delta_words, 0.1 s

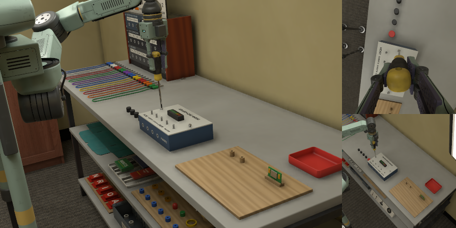R -77 348 1477, 0 100 0, 76 0 65, 30. Base. Camera 576, -3 34 94, 100 8 0

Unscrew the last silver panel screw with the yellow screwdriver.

R right 1 cw 29 close 12
